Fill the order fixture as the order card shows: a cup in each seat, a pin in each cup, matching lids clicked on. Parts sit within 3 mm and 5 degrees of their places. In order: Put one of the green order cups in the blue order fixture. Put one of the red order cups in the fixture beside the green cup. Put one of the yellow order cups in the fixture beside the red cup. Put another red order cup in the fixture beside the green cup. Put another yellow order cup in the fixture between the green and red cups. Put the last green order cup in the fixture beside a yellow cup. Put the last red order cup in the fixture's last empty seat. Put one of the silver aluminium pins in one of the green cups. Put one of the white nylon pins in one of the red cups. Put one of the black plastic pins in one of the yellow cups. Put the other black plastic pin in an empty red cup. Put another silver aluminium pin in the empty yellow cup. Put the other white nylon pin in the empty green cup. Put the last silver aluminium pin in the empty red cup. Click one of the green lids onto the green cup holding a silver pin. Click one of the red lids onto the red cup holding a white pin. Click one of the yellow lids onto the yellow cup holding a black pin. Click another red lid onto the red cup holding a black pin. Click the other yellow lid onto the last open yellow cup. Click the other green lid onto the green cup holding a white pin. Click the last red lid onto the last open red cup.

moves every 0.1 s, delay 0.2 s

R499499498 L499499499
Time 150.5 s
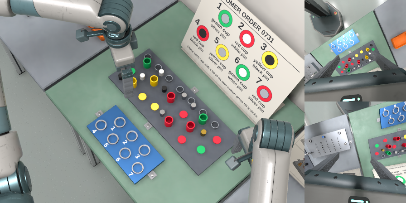C563 R559764328500600500471500596128e536714247 L476749395500600500470500595128e391682403

hold
L499499500
L498499502500499499500
L496499505
R499499499 L495499508500498499500
L493500511500497498500e493505501
L492500514500496498500e490506501
L491501516499496497500e488509502
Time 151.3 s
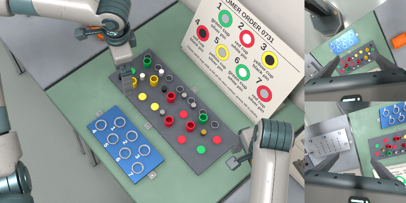C563 R559764328500600500471500596128e536714247 L475749397501600500469501595128e389684403

L490501519499495497500e487512504
L488503521499495497500e486514504
L487505523499495497500e485517505
L486507524499495497500e485518505
L486508525498494497500e485520505
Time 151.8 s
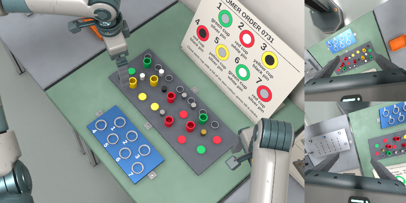C563 R559764328500600500471500596128e536714247 L472750404505600498464503593128e383688404

L485510525498494497500
L485513526498494497500
L485516526498495497500
L486519525497495497500
L488521525497495498500e491531508
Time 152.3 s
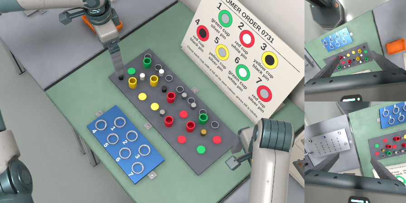C563 R559764328500600500471500596128e536714247 L466754415510599496457508590128e376697406

L489523523496496498500e494533509
L492526522496496498500e497535510
L494528520496497498500e500536510
L497529518497498499500e502537510
L500530516497499499500e505538510
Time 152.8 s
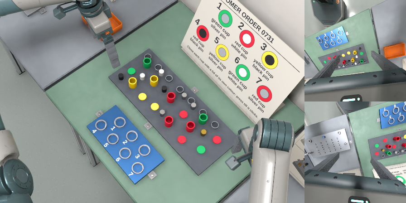C563 R559764328500600500471500596128e536714247 L462763425514599491452515586128e371709409

L503531513497500499500e511537511
L506531512497500500500e512536510
L509530510498501500500e518534511
L513529509498502501500e519532510
L516527507499503501500e523530511
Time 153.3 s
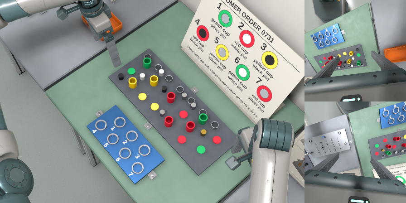C563 R559764328500600500471500596128e536714247 L462775432516598486450520584128e372723412

L518525506499504501500e526526510
L520523504500504501500
L521520504501504502500
L522517503502505502500e530517507
Re498500503 L522514503502505502500e531513507
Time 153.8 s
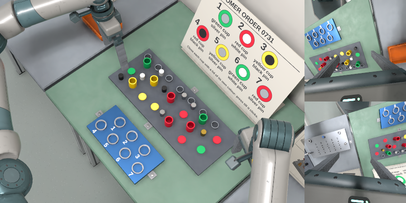C563 R559764328500600500471500596128e536714247 L468787436514597483454522586128e380734416

L522511503503505502500e530509506
Re497501504 L523508504503505502500e532506505
L524505504504506503500e533503506
L523501505505506503500e532500505
Re498501504 L521498505505505503500e531496503
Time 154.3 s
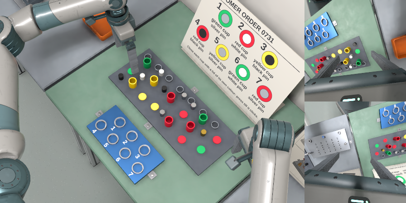C563 R559764328500600500471500596128e537713247 L477793437510598484459519589128e391739419

L519497505505504503500e528495503
Re498501504 L517495505506504503500e526493502
L515494506506504502500e524493501
L514492506506504502500e522491500
L512492506505503502500e520491500
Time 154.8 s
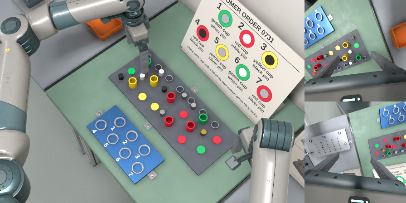C563 R559764328500600500471500596128e536713247 L486793440505599489464512593128e402738420

L511491505505503502500
L509491505504502502500
L508492504504502502500
L506492503503502501500e511493499
L504494502503501501500
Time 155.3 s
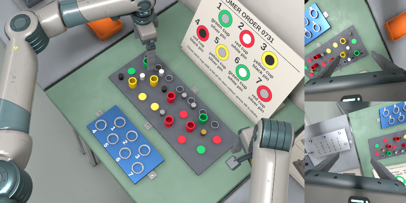C563 R559764328500600500471500596128e536713247 L491791443502600496469504595128e409734420

L503494501
L502496501
hold
hold
L499498499501501500500
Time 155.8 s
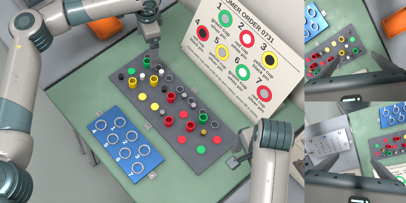C563 R559764328500600500471500596128e536713247 L493789444500600499470501595128e412732420

hold
hold
L499498498500500500500
hold
R500499497 L499495499
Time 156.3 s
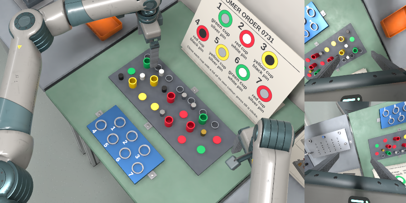C563 R559764328500600500471500596128e536713247 L493789444500600500471500596128e412732420

R500499495 L499492499
R501499492 L500497499
R502499489 L500508498
R503499485 L500523499
R504499482 L500534499
R505499479 L500536499
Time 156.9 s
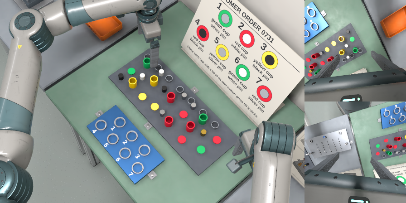C563 R560764326500600500471500596128e537713245 L493789444500600500471500596128e412732420

R505499478 L499532498500500500460
R506499476 L499524498500500500460
R506499476 L499516499500500500460
R506499476 L499509499500500500460
R505499478 L499503499501500499460
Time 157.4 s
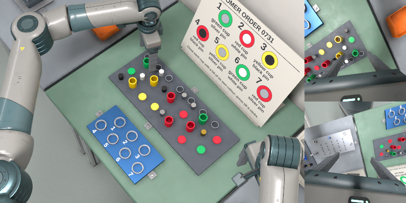C563 R562764318500600500471500596128e541713237 L493802444500600500471500596088e412736420

R504499481 L499500499501500499484
R503499483
R502499487 L500498499500500500500
R502499490
hold
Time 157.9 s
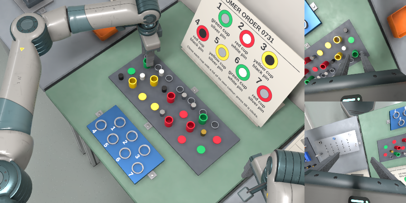C563 R564764310500600500471500596128e544714230 L493804444500600500471500596042e411737420

hold
hold
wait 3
R498499497 L499498497
R498498497 L498497497
hold
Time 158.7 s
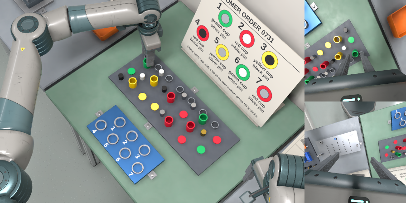C563 R565764309500600500471500596128e544714228 L494804444500600500471500596042e411737420

hold
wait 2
L499501499
L499504499
L498510499
L498514499
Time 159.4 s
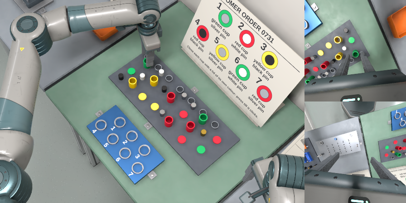C563 R565764308500600500471500596128e545714227 L493804444500600500471500596042e411737420

L499515499
Re499500503 L499513499e504500500
Re500504504 L499508499
L500504499
hold
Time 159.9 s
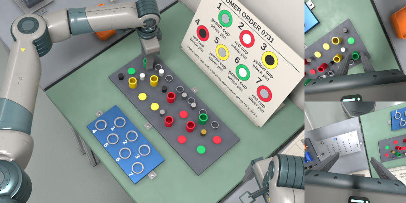C563 R565764308500600500471500596128e545714227 L493809444500600500471500596042e411738420

hold
hold
L499499499500500500477
hold
hold
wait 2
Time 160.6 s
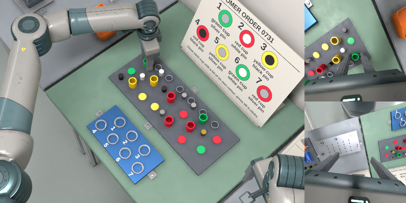C563 R565764308500600500471500596128e545715227 L493810444500600500471500596042e411737420

hold
hold
hold
L499491498
L498483496
L494472486
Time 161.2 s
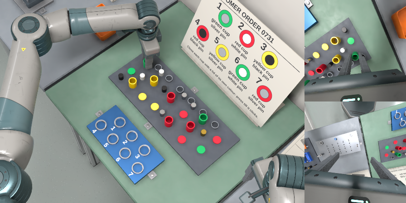C563 R565764308500600500471500596128e545715227 L493811444500600500471500596027e411737420

L489467472
L483471455
L477481442
L473490433
L472496429
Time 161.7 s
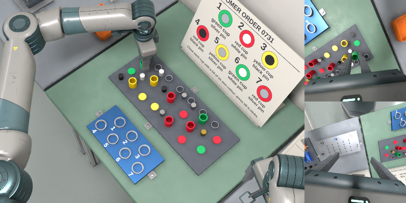C563 R565764308500600500471500596128e545714227 L490801435500600501471499596027e406736420

L471498428
L471499428
L471500429
L473501432
L476506441
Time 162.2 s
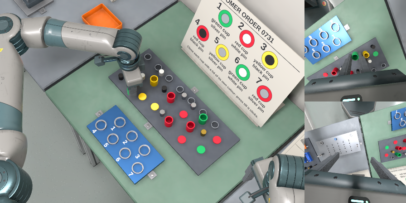C563 R565764308500600500471500596128e545715227 L479799408500600501471499596027e395736419

L481510452
L487512468
L492512481
L496508491
hold
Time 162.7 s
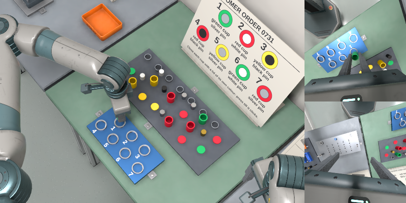C563 R565764308500600500471500596128e545715227 L471803388500600501471499596027e392737419

L499501498
hold
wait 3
L499502499
L499505499
L498510499
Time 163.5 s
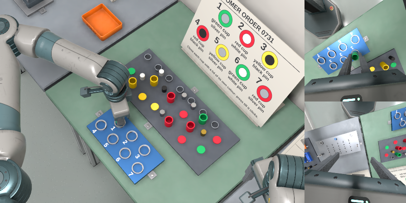C563 R565764308500600500471500596128e545715227 L471804387500600500471500596027e392737419

L499512499
L499511498
L499508499
hold
hold
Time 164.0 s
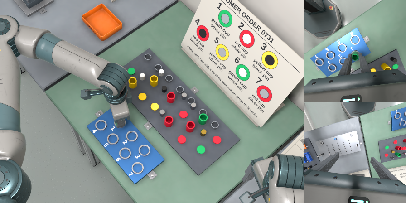C563 R565764308500600500471500596128e545715227 L470808387500600500471500596027e392738419

hold
hold
L500499498500500500512
hold
hold
L499499499
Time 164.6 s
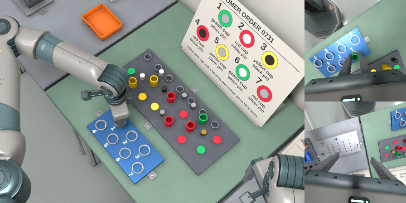C563 R565764308500600500471500596128e545715227 L470810387500600500471500596034e392738419

L499496499
L499490499
L502479499500500500503
L507466498
L520459498e524490502
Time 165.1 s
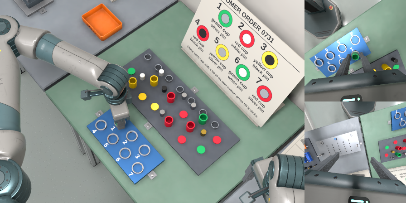C563 R565764308500600500471500596128e545715227 L470808387500600500471500596039e392738419

L536461496e541488504
L551470495e556486504
L561482494
L566491494
L568496493
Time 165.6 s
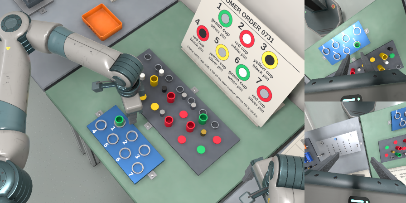C563 R565764308500600500471500596128e545715227 L482795386500600499471501596042e402735420

L569498493
L570499493501500499500e567496488
L568502493e564495485
L564507494
L554513495
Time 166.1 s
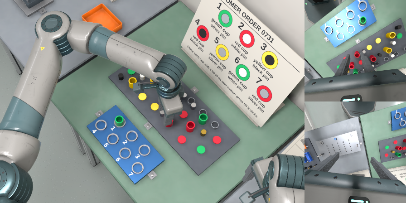C563 R565764308500600500471500596128e545714227 L510794384499600499471500596042e430732418

L539521496
L523523498
L511521498
L505514499
hold
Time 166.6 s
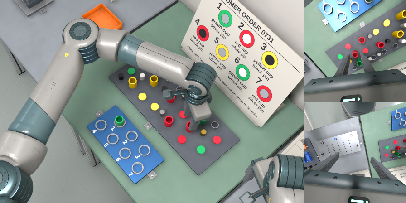C563 R565764308500600500471500596128e545714227 L528800383499600500470500596042e448733412

hold
hold
L499499499
hold
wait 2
L499501499
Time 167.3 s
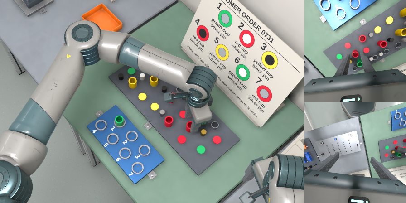C563 R565764308500600500471500596128e545714227 L529803383500600500471500596042e449734412

L499504499
L499510499
L499514499
L499515499
L499514499
L499509499
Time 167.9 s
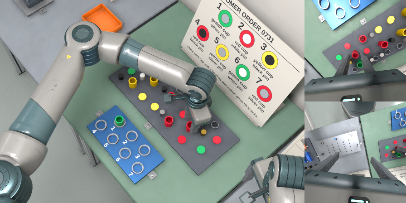C563 R565764308500600500471500596128e545714227 L529806383500600500471500596042e449736412

L499505499
hold
hold
hold
L499499499500500500477
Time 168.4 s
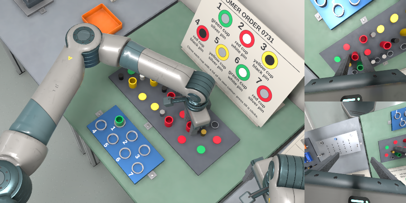C563 R565764308500600500471500596128e545714227 L529810383500600500470500596042e449738412

hold
hold
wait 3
L499492498500500500490
L497484498
L487473496
